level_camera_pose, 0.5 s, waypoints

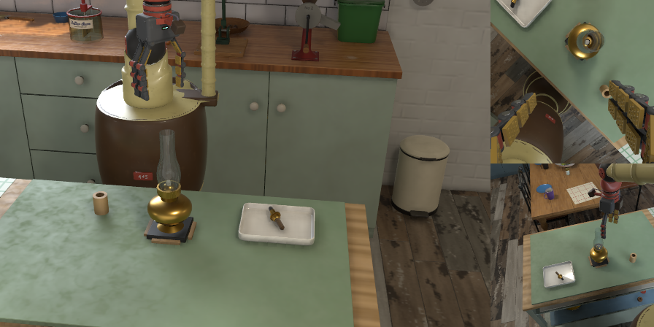R -189 544 1375, 0 100 0, -72 0 -69, 100. Camera 914, 1 48 88, 100 -2 0
R453636594500600500428500431100

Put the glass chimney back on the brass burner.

done
